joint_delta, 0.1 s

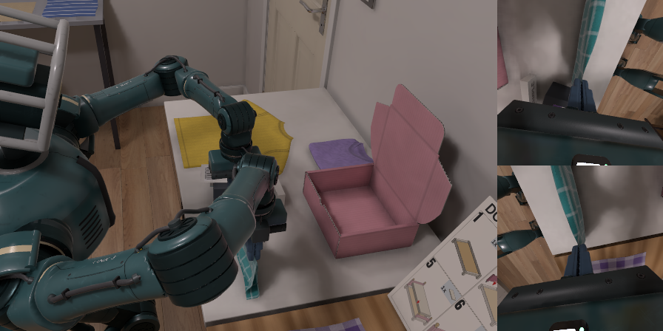R joints 127 26 -122 104 -60 72 -27, 429 -102 117, 0 -1 -100, 100 0 0, 2. L joints 98 28 -86 101 99 -97 -16, 427 72 119, -1 0 -100, -100 0 1, 2. Torso joints 252. Base. Camera 249 -710 830, 20 76 -61, 97 -23 3

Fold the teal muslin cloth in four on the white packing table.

R501494489498503491497498 L495501497502494505500498
